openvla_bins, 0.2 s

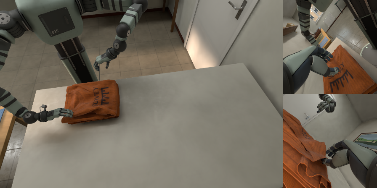R -430 123 922, 71 27 65, 68 -48 -55, 18, tips 13 24 105, 18 55 105, 4 55 105, -11 55 102. L -236 -163 926, -15 55 82, 97 -5 22, 35, tips 13 -15 104, 18 -63 105, 3 -63 105, -10 -63 102. Base. Camera 1701, -2 -54 -84

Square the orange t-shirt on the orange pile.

121 129 127 128 128 128 100 128 126 128 128 130 128 128 131 128 128 131 128 128 128 128 128 128 128 111 128 128 128 128 128 128 128 128 128 128 128 128 128 128 128
